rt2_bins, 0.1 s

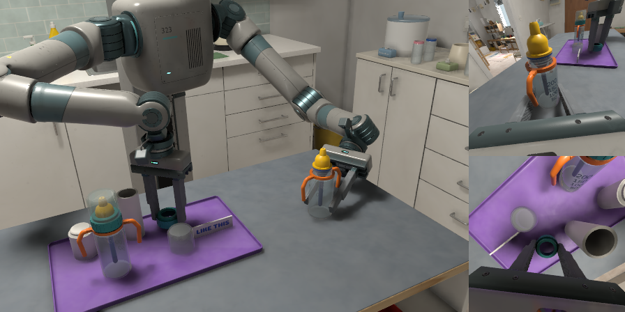R 523 -357 35, 0 1 -100, -88 -48 -1, 57. L 735 -62 32, 16 -90 -41, -98 -18 0, 57. Base. Camera 1229 -753 563, -68 59 -43, 67 74 -4

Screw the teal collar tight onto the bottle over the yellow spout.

0 134 137 142 127 128 142 149 128 128 128 128 128 128 150 128 128 128
